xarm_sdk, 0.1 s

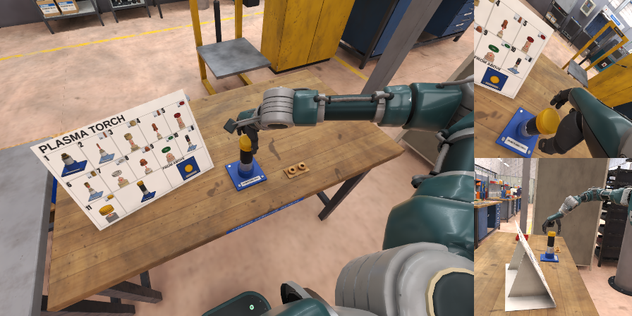R 504 -237 184, 0 0 -100, 100 -1 0, 71, tips 15 4 124, 24 89 126, 6 89 125, -10 40 66, -22 40 59. Base. Head -24 53. Camera 121 -35 663, 55 -24 -80, -40 -92 0
arm.set_servo_cartesian([503.9, -237.4, 184.3, -179.9, 0.2, 89.5])
arm.set_gripper_position(625)
arm.move_thumb(14.6, 3.7, 124.4)
arm.move_index(23.8, 89.1, 125.8)
arm.move_middle(6.0, 89.4, 125.4)
arm.move_ring(-9.7, 40.5, 65.8)
arm.move_little(-22.0, 39.7, 59.0)
base.move(0.0, 0.0, 0.0)
head.move(-23.7, 52.6)

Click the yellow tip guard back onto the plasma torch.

arm.set_servo_cartesian([502.9, -238.6, 205.7, -180.0, 0.2, 89.6])
arm.set_gripper_position(629)
arm.move_thumb(14.8, 3.1, 124.4)
arm.move_index(23.8, 89.3, 125.8)
arm.move_middle(5.9, 89.4, 125.9)
arm.move_ring(-9.7, 40.5, 65.4)
arm.move_little(-20.9, 38.7, 59.8)
base.move(0.1, -0.1, 0.0)
